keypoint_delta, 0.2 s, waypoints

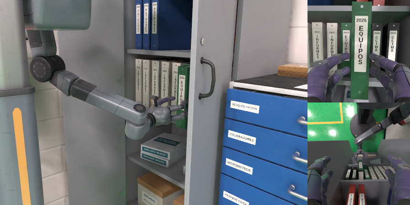R -26 -225 1033, 0 100 0, -68 0 74, 151, tips 22 -87 176, 22 87 176, -22 87 176, -22 -87 176. L 118 289 1195, 70 -19 69, 70 0 -71, 54, tips 22 39 175, 22 -34 176, -22 -34 176, -22 41 176. Camera 1164, 0 23 97, 100 -1 0

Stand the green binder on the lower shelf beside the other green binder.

R500499501 L491502492493498507506498494t500503500i500512500m500512500r500501501
